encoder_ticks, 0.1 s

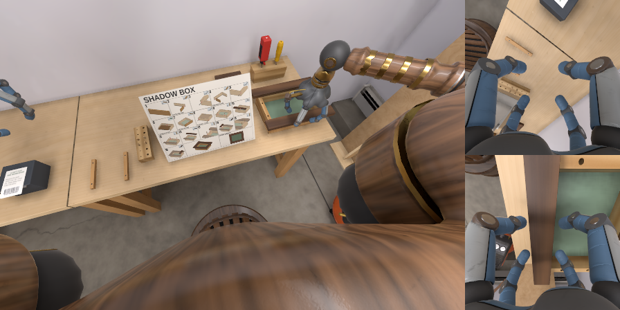R joints 85 87 -104 126 79 -81 85, 492 -443 106, 0 0 -100, 72 -69 0, 85, tips 0 -53 179, 52 1 178, 1 52 178, -51 0 178. L joints 81 98 -86 101 99 -92 -78, 596 560 303, 0 0 -100, 16 99 0, 85, tips 0 53 179, 53 0 179, 1 -52 178, -52 0 178. Torso joints 321. Base. Camera 94 -16 743, 41 -11 -91, -26 -97 0
3020,3033,869,3477,2946,1130,3021,85,0,-53,179,52,1,178,1,52,178,-51,0,178,2966,3166,1069,3202,3173,1000,1160,85,0,53,179,53,0,179,1,-52,178,-52,0,178,321,0,0,2048

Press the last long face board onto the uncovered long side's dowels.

3007,3039,883,3458,2964,1125,3012,86,0,-53,179,53,1,178,0,53,179,-53,0,179,2965,3166,1068,3201,3173,1000,1160,85,0,53,178,53,0,179,1,-52,178,-52,0,178,322,0,0,2048
